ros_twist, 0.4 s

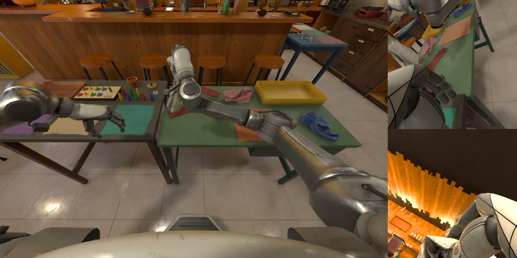R 749 82 1182, 94 23 -26, 25 6 97, 0, tips 17 40 135, 24 55 136, 6 55 137, -12 52 132. L 461 343 1000, 0 0 -100, -50 87 0, 69, tips 12 -8 134, 25 -94 135, 7 -93 135, -11 -94 131. Base. Head 0 50. Camera 132 3 1415, 64 0 -77, 0 -100 0

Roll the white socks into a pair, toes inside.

right_twist: {linear: {x: -0.018, y: -0.052, z: -0.068}, angular: {x: 0.01, y: 0.00, z: 0.01}}
right_gripper: {position: 0.000}
right_thumb: {thumb_x: 0.000, thumb_y: 0.000, thumb_z: 0.000}
right_index: {index_x: 0.000, index_y: 0.000, index_z: 0.000}
right_middle: {middle_x: 0.000, middle_y: 0.000, middle_z: 0.000}
right_ring: {ring_x: 0.000, ring_y: 0.000, ring_z: 0.000}
left_twist: {linear: {x: 0.000, y: 0.000, z: 0.000}, angular: {x: 0.00, y: 0.00, z: 0.00}}
left_gripper: {position: 0.069}
left_thumb: {thumb_x: 0.000, thumb_y: 0.000, thumb_z: 0.000}
left_index: {index_x: 0.000, index_y: 0.000, index_z: 0.000}
left_middle: {middle_x: 0.000, middle_y: 0.000, middle_z: 0.000}
left_ring: {ring_x: 0.000, ring_y: 0.000, ring_z: 0.000}
cmd_vel: {linear: {x: 0.000, y: 0.000}, angular: {z: 0.000}}
head: {pan: 0.00, tilt: 0.00}
